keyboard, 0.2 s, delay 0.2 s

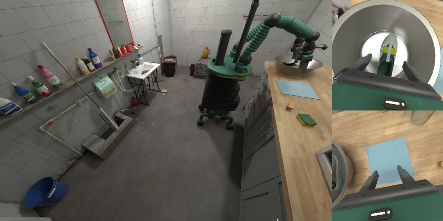R 1146 560 937, 29 94 -15, -45 0 -89, 65. L 1347 608 1236, 31 94 -16, -48 0 -88, 106. Base. Camera 1648, -7 71 70, 100 9 0

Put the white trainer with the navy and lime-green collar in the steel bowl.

L> a24 r13 w32
